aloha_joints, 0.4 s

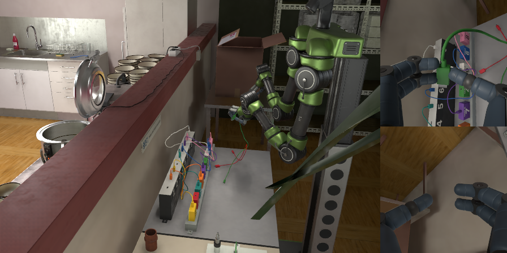R joints 62 11 121 -25 -98 -113, 300 -660 337, 37 -19 -91, 64 76 10, 29, tips 0 -23 130, 12 22 131, -12 22 131. L joints -39 2 129 24 -108 21, 422 -140 365, 57 -66 -50, -66 0 -75, 11, tips 0 15 127, 12 -14 131, -12 -14 130. Torso joints 767. Base. Camera 362 1750 1097, 15 -91 -39, -99 -17 1
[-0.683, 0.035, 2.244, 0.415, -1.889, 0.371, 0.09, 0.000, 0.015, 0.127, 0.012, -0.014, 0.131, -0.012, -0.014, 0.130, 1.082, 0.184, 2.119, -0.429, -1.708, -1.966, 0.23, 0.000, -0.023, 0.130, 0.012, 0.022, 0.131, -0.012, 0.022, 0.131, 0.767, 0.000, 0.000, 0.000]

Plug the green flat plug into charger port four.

[-0.648, 0.211, 2.284, 0.464, -1.883, 0.182, 0.00, 0.000, 0.006, 0.124, 0.012, -0.004, 0.125, -0.012, -0.005, 0.125, 1.082, 0.183, 2.120, -0.429, -1.708, -1.966, 0.22, 0.000, -0.024, 0.130, 0.012, 0.022, 0.131, -0.012, 0.022, 0.131, 0.767, 0.000, 0.000, 0.000]
